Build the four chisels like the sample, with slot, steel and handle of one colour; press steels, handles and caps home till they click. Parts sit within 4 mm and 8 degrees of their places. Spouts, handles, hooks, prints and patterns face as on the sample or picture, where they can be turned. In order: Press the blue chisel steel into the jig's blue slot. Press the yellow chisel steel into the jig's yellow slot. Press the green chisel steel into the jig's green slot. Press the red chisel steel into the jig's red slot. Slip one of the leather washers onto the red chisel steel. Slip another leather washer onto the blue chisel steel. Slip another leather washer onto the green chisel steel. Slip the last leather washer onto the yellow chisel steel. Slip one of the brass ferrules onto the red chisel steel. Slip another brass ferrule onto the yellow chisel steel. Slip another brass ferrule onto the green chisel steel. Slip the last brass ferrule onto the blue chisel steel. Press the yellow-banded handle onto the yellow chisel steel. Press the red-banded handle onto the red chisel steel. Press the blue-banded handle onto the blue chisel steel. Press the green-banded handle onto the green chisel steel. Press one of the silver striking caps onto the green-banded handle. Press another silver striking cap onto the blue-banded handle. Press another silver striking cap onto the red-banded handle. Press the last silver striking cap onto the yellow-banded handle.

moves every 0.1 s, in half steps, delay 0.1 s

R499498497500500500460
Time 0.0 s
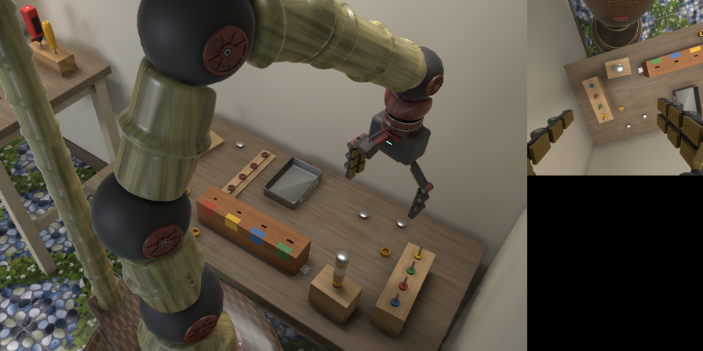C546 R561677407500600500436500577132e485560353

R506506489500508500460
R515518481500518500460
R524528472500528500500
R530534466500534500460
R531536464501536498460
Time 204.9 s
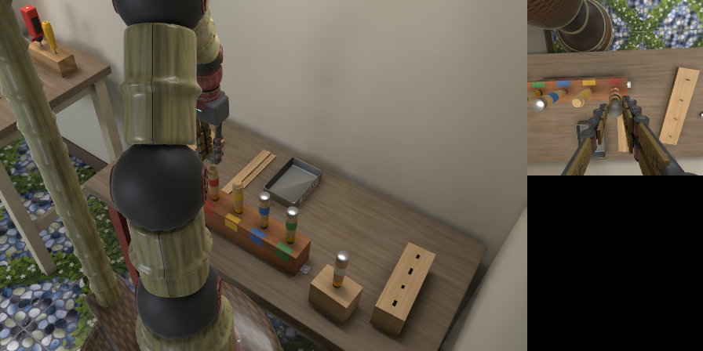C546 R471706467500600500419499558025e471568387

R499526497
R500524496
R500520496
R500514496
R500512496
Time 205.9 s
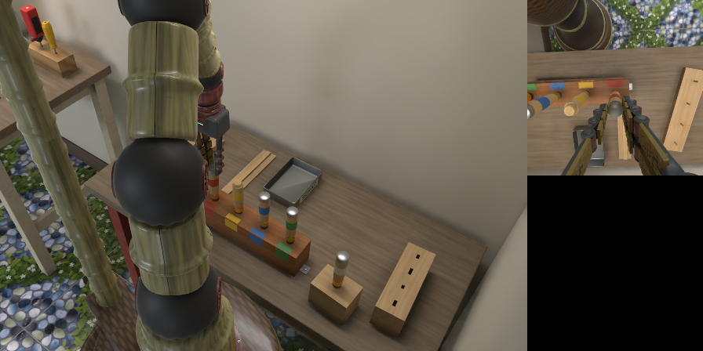C546 R471715467500600501419499558025e471571392

hold
R500506496
R500498496498500499510
R499498497498500499507
R499498497500500500500
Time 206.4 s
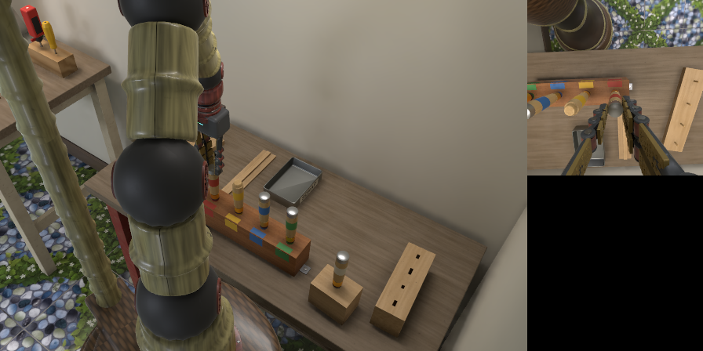C546 R471715467500600500419500558025e471572393

R500496496
R500492496
R500482496
R499474497
R498478499500500500481
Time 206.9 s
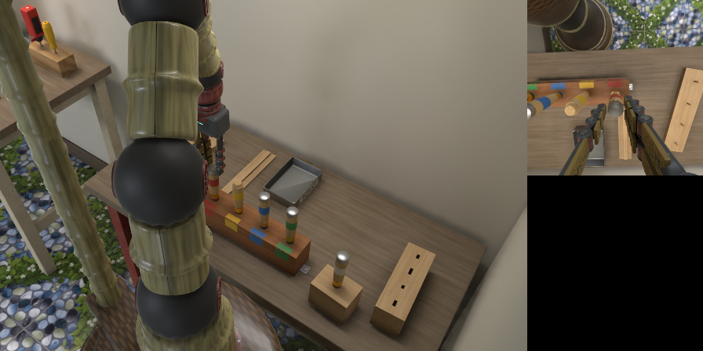C546 R471714467500600500419500558032e471570391

R499490497
hold
hold
hold
hold
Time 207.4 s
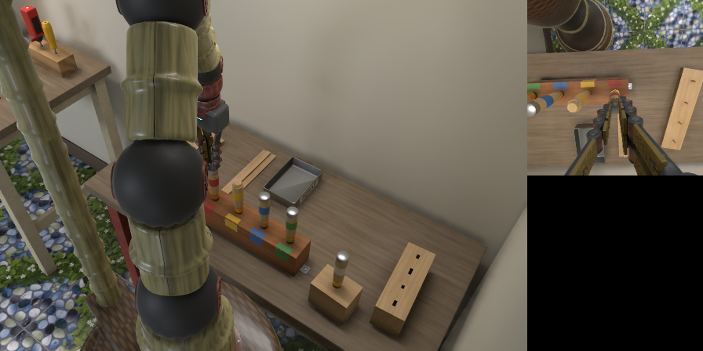C546 R471712467500600500419500558013e471570390

R500502496
R498512495
R499520493
R500526491
R500530491
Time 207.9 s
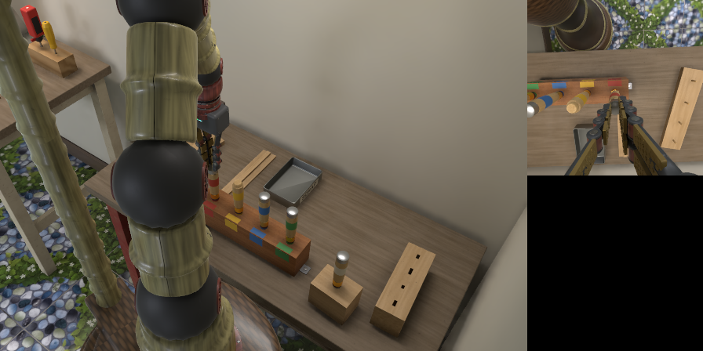C546 R471713467500600501419499558013e471571391

hold
hold
R499520493
R498510495
R500500496
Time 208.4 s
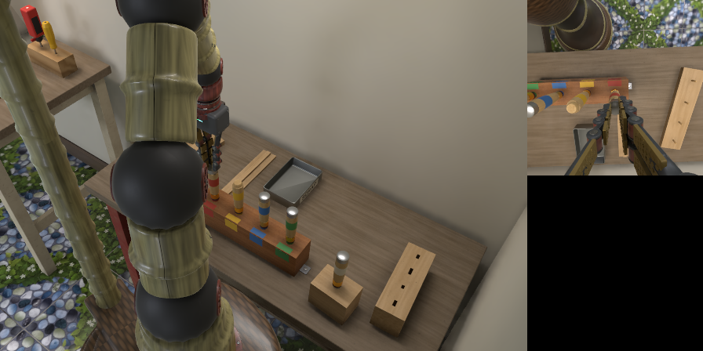C546 R471713467500600500419500558013e471571391

R499490497500500500525
R497470501
R491454509
R476460532
R459482558
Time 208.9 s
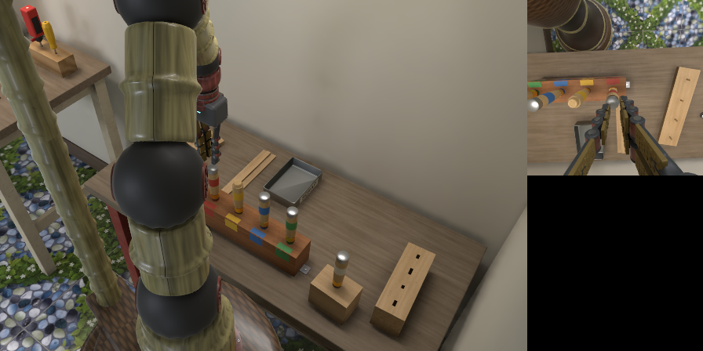C546 R469706470500600501419500558024e470569390

R450514575
R446534582
R445544579
R446544578
R447546576
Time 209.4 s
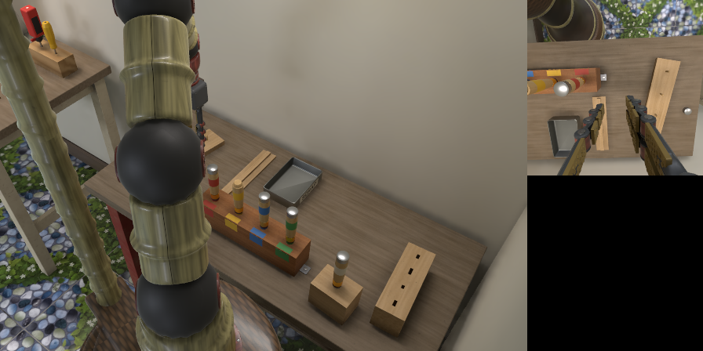C546 R455715492500600499419501558038e464581409

R447546576
R446548578
R445548579
R447548580
R447546580
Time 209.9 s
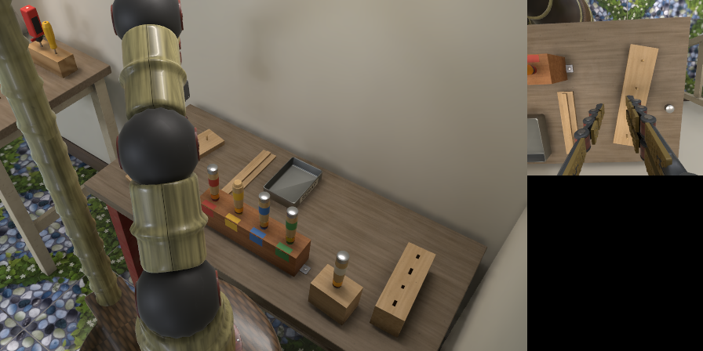C546 R440728514500600499419501558038e456600428

R446546578
R446546578
R447546580
R448548579
R451548573
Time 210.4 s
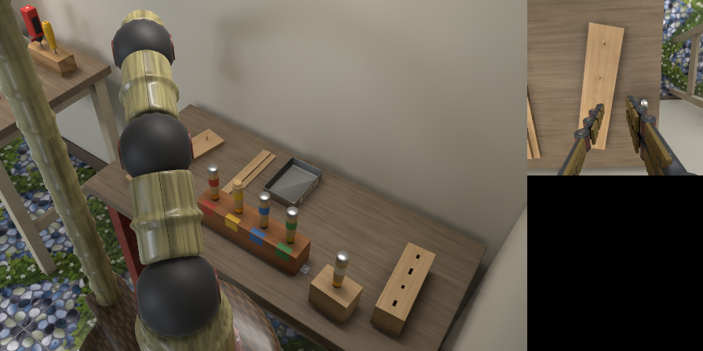C546 R426742536500600499419501558038e448626443

R456548565
R470540547
R481534526
R492518510
hold
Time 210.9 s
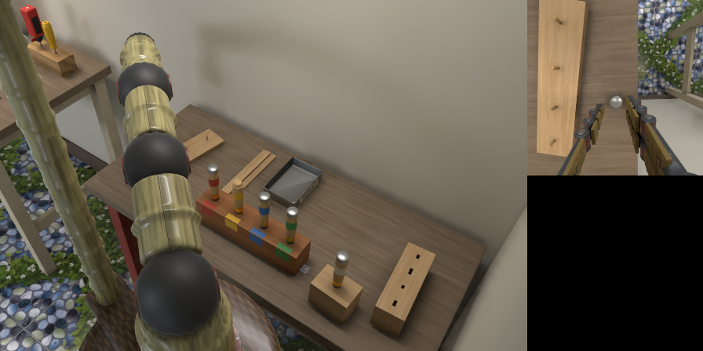C546 R418753548500600499419501558038e444650450

hold
hold
hold
hold
R500512496
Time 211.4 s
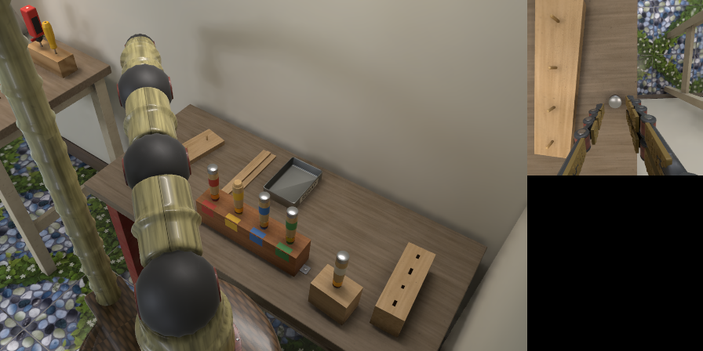C546 R418753548500600500419500558038e444649450

R500528496
R501536494
R500530496
R500522496
R501514494
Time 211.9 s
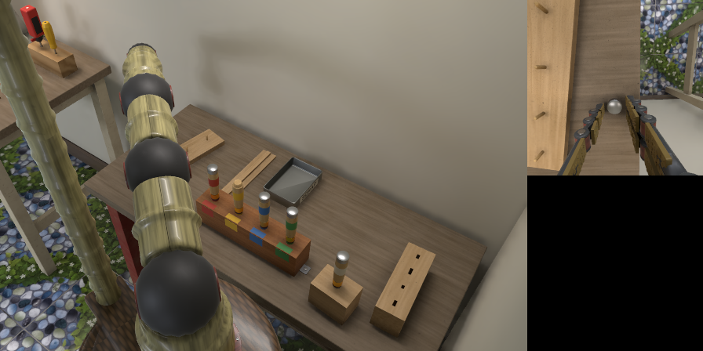C546 R418761548500600500419500558038e443655451

R501504494
hold
R501494494500500500462
hold
hold
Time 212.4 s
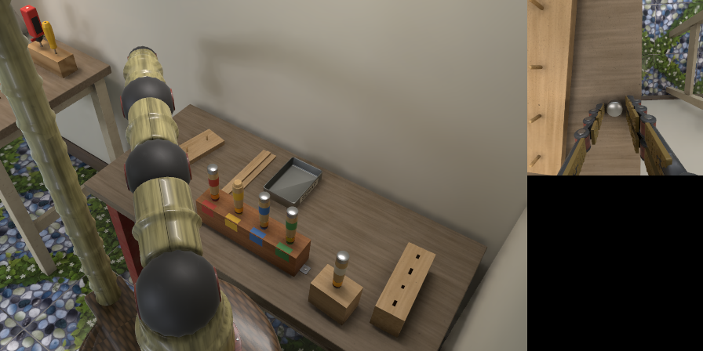C546 R418762548500600500419500558038e443658451

hold
hold
hold
hold
hold
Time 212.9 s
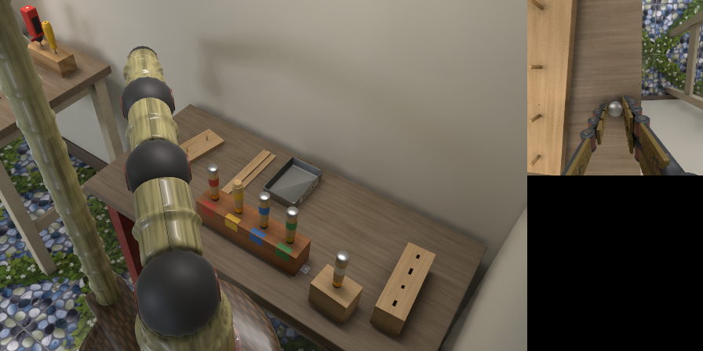C546 R418762548500600500419500558026e443658451

hold
hold
hold
hold
R503474490
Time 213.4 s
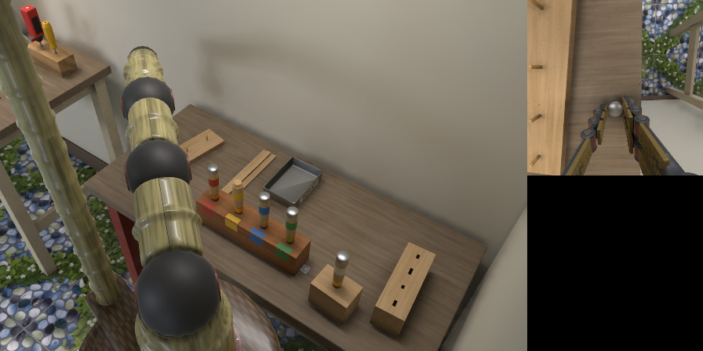C546 R418762548500600500419500558025e443658451

R507450483
R520430468
R535430448
R548434433
R556440423
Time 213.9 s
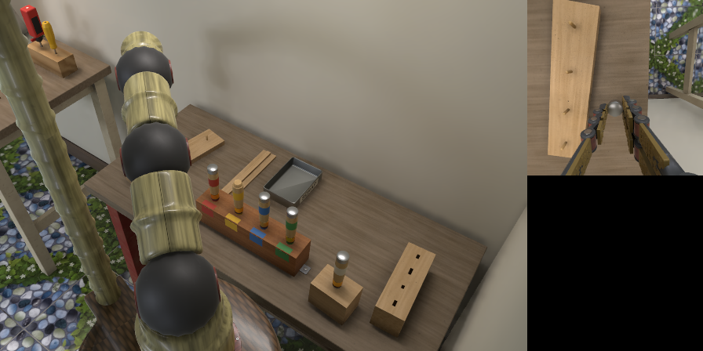C546 R424749540500600501419499558025e446638447

R560444419498500499500
R560444419
R560444419
R558444418
R558444418
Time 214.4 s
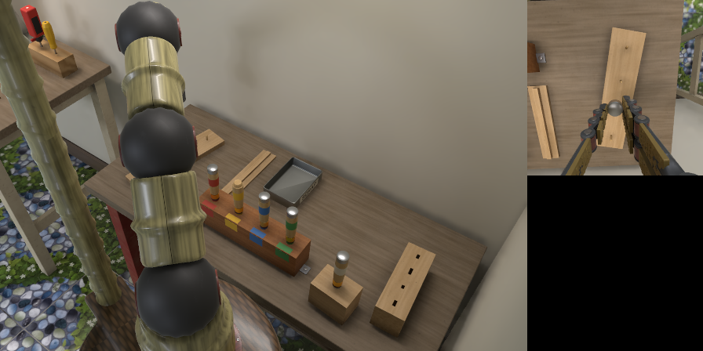C546 R441734517499600501419499558025e456604430

R561444417
R560446419
R560444419
R560446419
R560444419
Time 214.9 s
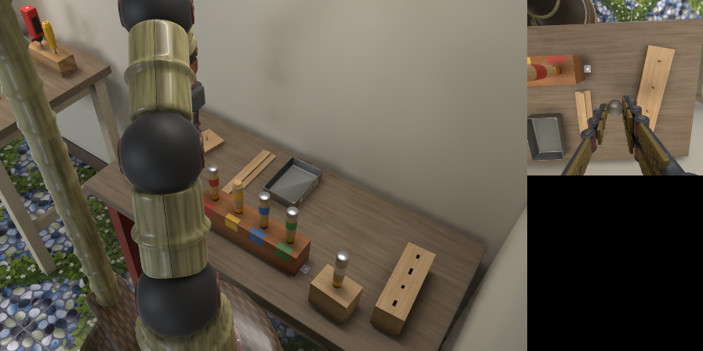C546 R456721498500600501419499558025e463588416

R560446419
R559444421
R560444419
R560444419
R560446419
